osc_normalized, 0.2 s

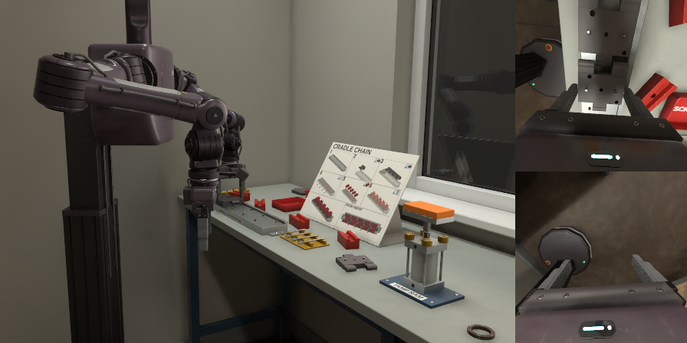R 283 -369 138, -1 0 -100, 7 -100 0, 110. L 276 373 61, 0 0 -100, 86 50 0, 84. Base. Camera 434 -1412 471, -3 98 -17, 100 3 0

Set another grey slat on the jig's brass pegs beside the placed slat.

[0.000, 0.000, 0.000, 0.000, 0.000, 0.000, -1.00, -0.002, 0.003, -0.025, 0.000, 0.000, 0.000, -0.34, 0.000, 0.000, 0.000]
